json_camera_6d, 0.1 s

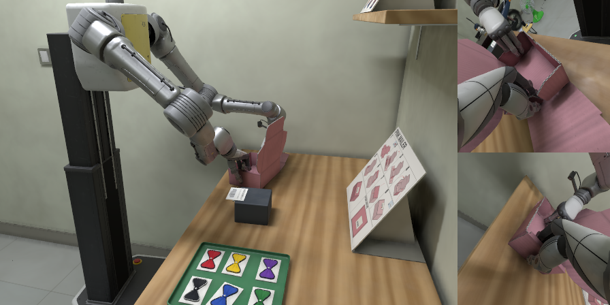R 53 107 1434, 26 94 24, 46 -34 82, 4, tips 17 42 132, 25 62 134, 6 62 134, -11 47 60. L 181 61 1593, 20 91 36, 49 -41 77, 0, tips 17 -41 133, 25 -54 133, 6 -54 132, -12 -53 130. Base. Camera 1430, -1 -94 -35
{"right": {"position": [0.053, 0.107, 1.434], "rotation": [-0.847, 0.102, 0.522, 0.464, -0.339, 0.819], "gripper": 0.004, "thumb": [0.017, 0.042, 0.132], "index": [0.025, 0.062, 0.134], "middle": [0.006, 0.062, 0.134], "ring": [-0.011, 0.047, 0.060]}, "left": {"position": [0.181, 0.061, 1.593], "rotation": [-0.848, -0.026, 0.529, 0.493, -0.407, 0.769], "gripper": 0.000, "thumb": [0.017, -0.041, 0.133], "index": [0.025, -0.054, 0.133], "middle": [0.006, -0.054, 0.132], "ring": [-0.012, -0.053, 0.130]}, "base": [0.000, 0.000, 0.000]}

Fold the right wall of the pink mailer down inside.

{"right": {"position": [0.054, 0.125, 1.439], "rotation": [-0.851, 0.076, 0.520, 0.477, -0.303, 0.825], "gripper": 0.000, "thumb": [0.018, 0.054, 0.128], "index": [0.024, 0.056, 0.132], "middle": [0.006, 0.055, 0.131], "ring": [-0.011, 0.047, 0.061]}, "left": {"position": [0.178, 0.076, 1.600], "rotation": [-0.847, -0.036, 0.531, 0.499, -0.401, 0.768], "gripper": 0.000, "thumb": [0.022, -0.079, 0.114], "index": [0.021, -0.039, 0.126], "middle": [0.006, -0.050, 0.129], "ring": [-0.011, -0.051, 0.129]}, "base": [0.000, 0.000, 0.001]}
